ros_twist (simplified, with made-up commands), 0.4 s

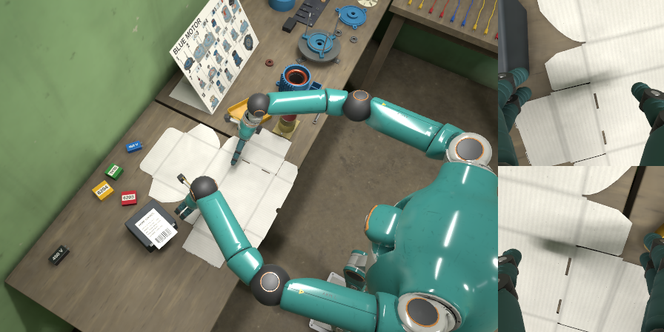R 671 -140 865, 20 14 -97, 27 -96 -8, 126, tips 0 -75 146, 12 74 147, -12 74 147. L 683 128 900, 27 -15 -95, -29 -96 6, 111, tips 0 65 146, 12 -63 147, -12 -63 147. Base. Camera 356 508 2086, 18 -43 -89, -89 -46 5

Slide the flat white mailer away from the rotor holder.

right_twist: {linear: {x: -0.001, y: 0.000, z: -0.006}, angular: {x: 0.00, y: 0.00, z: 0.00}}
right_gripper: {position: 0.126}
right_thumb: {thumb_x: 0.000, thumb_y: 0.000, thumb_z: 0.000}
right_index: {index_x: 0.000, index_y: 0.000, index_z: 0.000}
right_middle: {middle_x: 0.000, middle_y: 0.000, middle_z: 0.000}
left_twist: {linear: {x: 0.000, y: -0.001, z: -0.065}, angular: {x: 0.00, y: 0.02, z: 0.00}}
left_gripper: {position: 0.095}
left_thumb: {thumb_x: 0.000, thumb_y: -0.015, thumb_z: 0.000}
left_index: {index_x: 0.000, index_y: 0.014, index_z: 0.000}
left_middle: {middle_x: 0.000, middle_y: 0.014, middle_z: 0.000}
cmd_vel: {linear: {x: 0.000, y: 0.000}, angular: {z: 0.000}}
